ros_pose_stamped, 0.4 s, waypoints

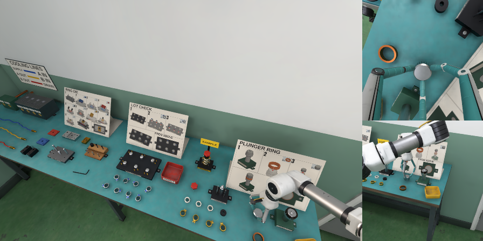R 495 -374 44, -1 -1 -100, 96 -26 -1, 41, tips 0 -28 199, 24 14 199, -22 13 199. Base. Camera 141 -6 1012, 72 5 -69, 6 -100 -1
pose: {position: {x: 0.4947, y: -0.3741, z: 0.0439}, orientation: {x: -0.795, y: -0.606, z: 0.005, w: 0.000}}
gripper: {position: 0.0410}
thumb: {thumb_x: 0.0000, thumb_y: -0.0282, thumb_z: 0.1990}
index: {index_x: 0.0239, index_y: 0.0136, index_z: 0.1990}
middle: {middle_x: -0.0215, middle_y: 0.0126, middle_z: 0.1987}
base: {forward: 0.0000, left: 0.0000, turn_left: 0.000}

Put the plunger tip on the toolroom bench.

pose: {position: {x: 0.4938, y: -0.3743, z: 0.0188}, orientation: {x: -0.795, y: -0.607, z: 0.001, w: 0.000}}
gripper: {position: 0.0274}
thumb: {thumb_x: 0.0000, thumb_y: -0.0275, thumb_z: 0.1985}
index: {index_x: 0.0223, index_y: 0.0122, index_z: 0.1983}
middle: {middle_x: -0.0202, middle_y: 0.0119, middle_z: 0.1981}
base: {forward: 0.0001, left: 0.0000, turn_left: 0.000}
